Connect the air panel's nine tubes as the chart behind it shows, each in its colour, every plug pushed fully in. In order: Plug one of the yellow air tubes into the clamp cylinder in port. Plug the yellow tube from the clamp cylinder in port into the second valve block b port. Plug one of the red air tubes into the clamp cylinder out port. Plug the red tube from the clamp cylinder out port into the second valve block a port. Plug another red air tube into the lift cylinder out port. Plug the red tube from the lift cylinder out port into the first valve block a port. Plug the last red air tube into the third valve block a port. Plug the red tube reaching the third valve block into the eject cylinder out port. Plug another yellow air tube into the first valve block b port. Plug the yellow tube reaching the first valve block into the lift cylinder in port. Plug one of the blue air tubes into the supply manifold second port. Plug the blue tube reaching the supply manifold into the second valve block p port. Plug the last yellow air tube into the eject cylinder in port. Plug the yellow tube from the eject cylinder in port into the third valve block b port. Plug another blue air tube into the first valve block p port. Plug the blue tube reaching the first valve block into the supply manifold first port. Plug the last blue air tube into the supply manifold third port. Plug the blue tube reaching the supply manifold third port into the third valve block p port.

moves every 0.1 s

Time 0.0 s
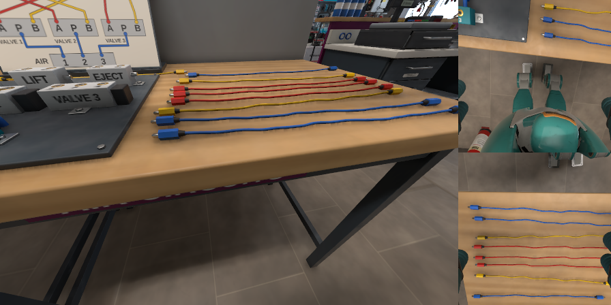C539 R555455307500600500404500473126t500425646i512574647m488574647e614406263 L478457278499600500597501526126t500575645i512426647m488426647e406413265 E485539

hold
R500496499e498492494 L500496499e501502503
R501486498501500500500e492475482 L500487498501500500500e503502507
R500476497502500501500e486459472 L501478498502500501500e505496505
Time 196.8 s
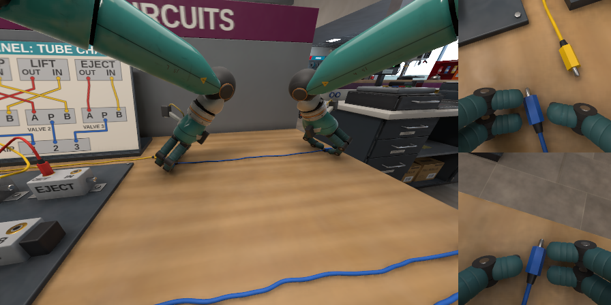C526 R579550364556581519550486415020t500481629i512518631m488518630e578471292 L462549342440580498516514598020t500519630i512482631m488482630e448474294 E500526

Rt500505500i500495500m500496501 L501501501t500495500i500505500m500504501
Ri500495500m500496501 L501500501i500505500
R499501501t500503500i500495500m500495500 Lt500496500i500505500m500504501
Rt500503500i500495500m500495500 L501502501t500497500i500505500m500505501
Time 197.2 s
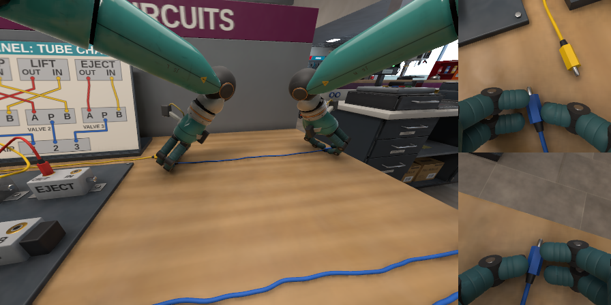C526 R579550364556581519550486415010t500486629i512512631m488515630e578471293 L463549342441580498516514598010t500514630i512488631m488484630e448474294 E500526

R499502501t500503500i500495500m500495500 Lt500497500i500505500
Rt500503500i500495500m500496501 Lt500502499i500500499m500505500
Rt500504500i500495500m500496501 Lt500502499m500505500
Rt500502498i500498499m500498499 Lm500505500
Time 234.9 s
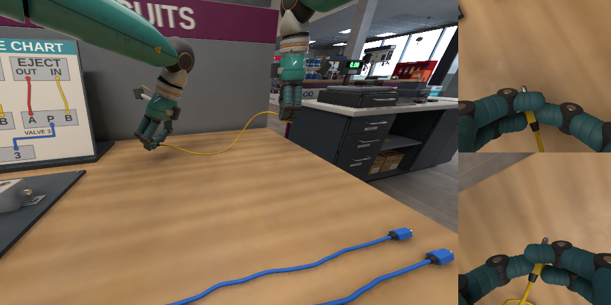C526 R536522356502600506491506401000t500491631i512500628m488512631e577455292 L449540353459591502527510596000t500508629i512500628m488487631e432469293 E500526

R456477507510509514500t500510495i500496497m500484489 L507477501498501474500t500493496i500501499m500512494
R456478507510508513500t500511494 L503474501499501474500t500491495i500502498m500513493
R456478507510508513500t500507496i500498498m500486490 L497471501500501474500t500490493i500504497m500514492
R456478507510509513500t500506497i500499499m500486491 L489466501501500473500
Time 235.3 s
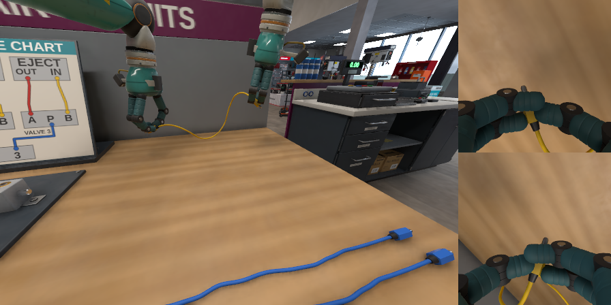C526 R516512360485596522475518405000t500491631i512500628m488512631e576451291 L450528353497600501530500595000t500508630i512500628m488487631e416464289 E500526

R456478507510509513500 L482462501502500473500
R455478508510508513500 L478461501503499474500t500488492i500505497m500516491
R456479508510508513500t500508496i500497498m500485490 L478461500503499474500t500487491i500506496m500517490
R456479507510509514500t500510495i500496497m500484489 L478461500503499474500t500485489i500507494m500518488
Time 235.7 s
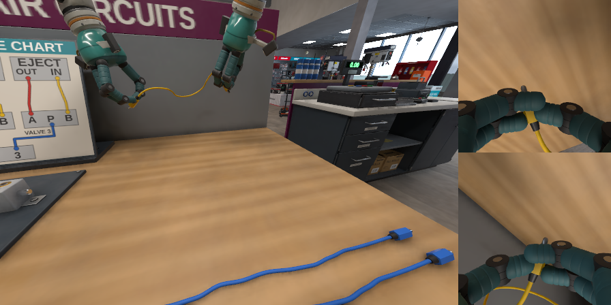C526 R499504363472589536461524411000t500491631i512500628m488512631e571448292 L444513353532595505527486595000t500508630i512500628m488487631e398462281 E500526

R456478507510509513500t500510494m500483488 L478461500503499474500i500508494m500519488
R456478507510508513500t500507496i500498498m500486490 L479462500503499474500t500485490i500507495m500519489
R459480506510508512500t500506497i500499499m500487491 L480465500503499476500t500485489
R468484505508506510500t500507496i500498498m500486490e483492499 L484473501503499481500t500486491m500518490
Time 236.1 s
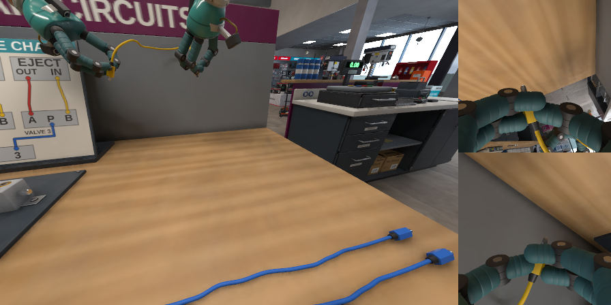C526 R478493366461574554444527422000t500491631i512500628m488512631e563446292 L434494354568573510516472595000t500508630i512501628m488487631e390463274 E500526

R479489504505504507500t500506497i500499499 L490482500502500487500t500489493i500504497m500516491
R490495503503502504500t500508496i500497498m500485490 L496491500
R497499501501501501500t500510495i500496497m500484489 L499497500500500498500t500490493i500503497m500515491
Rt500510494m500483488 Li500504497
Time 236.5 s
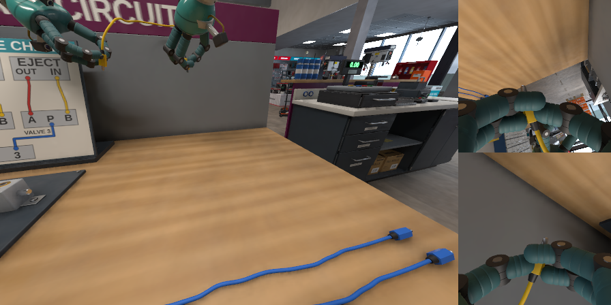C526 R474491367459571558440527425000t500491631i512500628m488512631e559444291 L433490354574567511514469594000t500508630i512501628m488487631e389464273 E500526

Rt500507496i500498498m500486490 L500501500t500489493m500516491
Rt500506497i500499499m500487491
hold
Lm500516490
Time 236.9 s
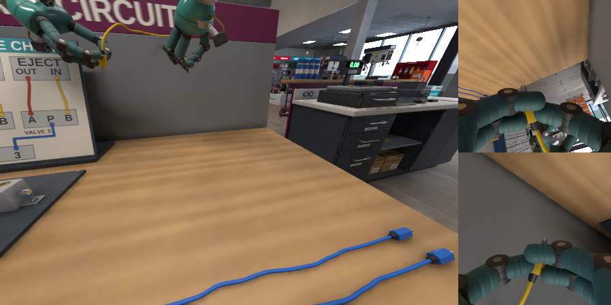C526 R474491367459571558440527425000t500491631i512500628m488512631e559444291 L433491354574567511513470594000t500508630i512501628m488487631e389464273 E500526

Rt500508496i500497498m500485490
Rt500510495i500496497m500484489
Rt500510494m500483488
Rt500507496i500498498m500485490
Rt500506497i500499499m500487491
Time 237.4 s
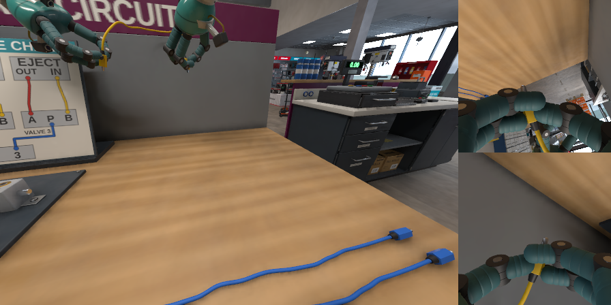C526 R474491367459571558440527425000t500491631i512500628m488512631e559444291 L433491354574567511513470594000t500508630i512501628m488487631e389464273 E500526

B496501506
B488503519
Rt500508496i500497498m500485490 B478504535
Rt500510494i500496497m500484488 B469506549
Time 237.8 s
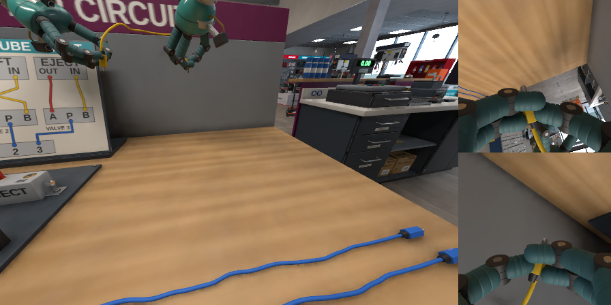C526 R474491367459571557440527425000t500491631i512500628m488512631e559444291 L433491354573567511514470594000t500508630i512501628m488487631e389464272 E500526

Rm500483488 B462507559
Rt500508496i500497498m500485490 B458507565
Rt500506497i500499499m500487491 B457506567
B459506565
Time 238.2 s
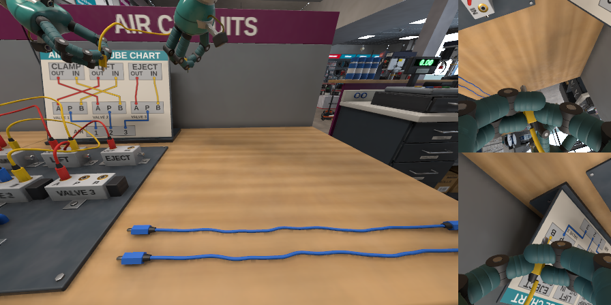C526 R473491367460571558440527425000t500491631i512500628m488512631e559444291 L433491354574567511513470594000t500508630i512501628m488487631e389464273 E500526

B464506557
Rt500507496i500498498m500486490 B470505546
R501501502t500509495i500497497m500484489 B480504532
Rt500510494i500496497m500483488 B491502516
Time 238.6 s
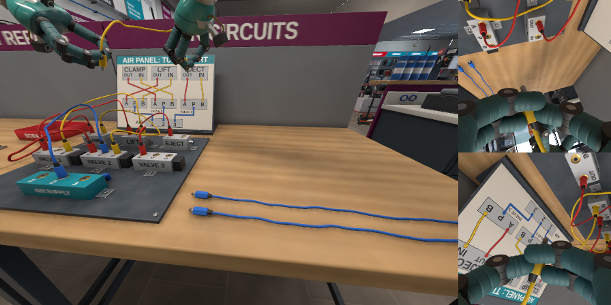C526 R474491367460571558440528425000t500491631i512500628m488512631e559444292 L433490354574567511513469594000t500508630i512501628m488487631e388464272 E500526

Rt500508496i500497498m500485490
Rt500506497i500499499m500487491
hold
hold
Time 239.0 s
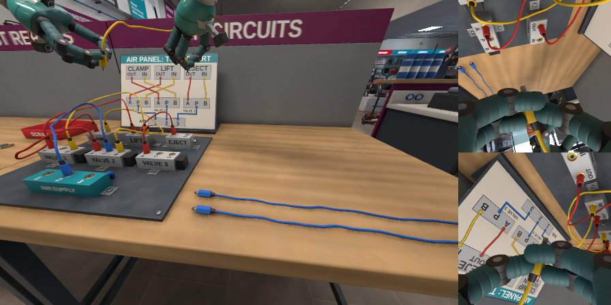C526 R474491367459571558440527425000t500491631i512500628m488512631e559444291 L433491354574567511513470594000t500508630i512501628m488487631e389464273 E500526

Rt500507496i500498498m500486490
Rt500509495i500496497m500484489
Rt500510494m500483488
Rt500508496i500497498m500485490
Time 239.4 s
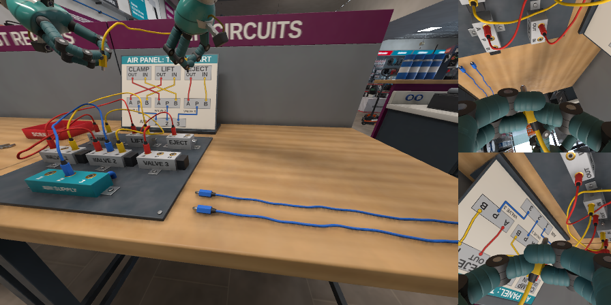C526 R474491367459571558440527425000t500491631i512500628m488512631e559444291 L433491354574567511513470594000t500508630i512501628m488487631e389464273 E500526

Rt500506497i500499499m500487491
hold
hold
Rt500508496i500498498m500485490
Rt500509495i500496497m500484489 Lm500517489
